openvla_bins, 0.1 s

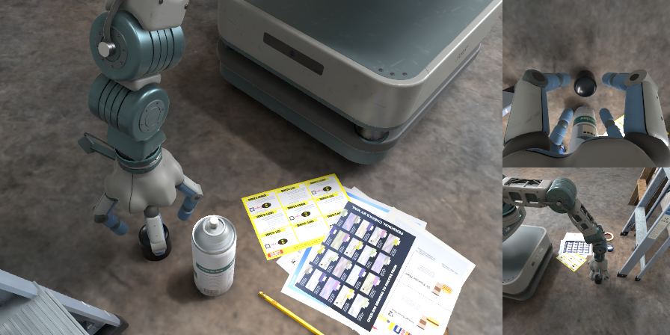R -161 85 746, -6 62 79, 95 -20 24, 81, tips 0 -50 157, 50 0 157, 0 50 157, -50 0 157. Camera 741, 7 -62 -79

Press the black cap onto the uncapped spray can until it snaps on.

128 128 128 128 128 128 130 128 128 128 128 128 128 128 128 128 128 128 128
